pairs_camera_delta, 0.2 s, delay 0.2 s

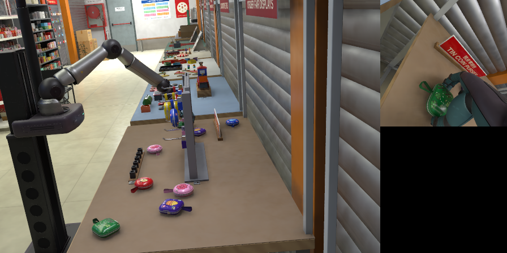R -33 -17 2054, 1 100 6, 95 1 -32, 65, tips 15 7 124, 23 87 125, 6 87 125, -10 40 64, -21 39 58. Base. Camera 617, -9 -95 -30

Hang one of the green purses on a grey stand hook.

position x=-3 y=-12 z=-12 rotation rx=+0.5 ry=+0.0 rz=+0.0 grip=-16 thumb thumb_x=+2 thumb_y=+28 thumb_z=-4 index index_x=-1 index_y=-16 index_z=-1 middle middle_x=+0 middle_y=-15 middle_z=-2 ring ring_x=+0 ring_y=+0 ring_z=-4 little little_x=+1 little_y=+0 little_z=-3 | base forward=+0 left=+0 turn_left=+0.0
